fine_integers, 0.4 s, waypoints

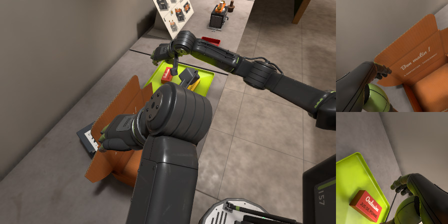R 664 -453 114, 5 -50 -86, 99 12 -1, 77, tips 15 1 125, 21 93 125, 4 93 125, -12 94 122, -28 95 107. L 516 27 273, 0 0 -100, -100 0 0, 96, tips 15 12 123, 21 -106 124, 4 -106 125, -13 -107 122, -28 -104 102. Base. Camera 367 166 645, 26 -55 -79, -91 -41 -2
66369,-45326,11403,17980,20278,-5029,7669,1504,126,12475,2097,9260,12544,402,9331,12531,-1245,9375,12163,-2778,9454,10724,51624,2724,27266,22216,-22211,-44,9600,1508,1196,12310,2110,-10564,12424,397,-10617,12530,-1254,-10692,12153,-2813,-10440,10220,0,0,0

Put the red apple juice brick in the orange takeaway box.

66612,-46310,9260,17897,20337,-4955,6885,1504,426,12475,2095,8649,12546,403,8733,12533,-1243,8758,12163,-2780,8958,10863,51622,2711,27264,22218,-22221,-50,9600,1503,1195,12310,2112,-10564,12425,394,-10617,12530,-1257,-10691,12154,-2815,-10439,10221,-1,-4,-3
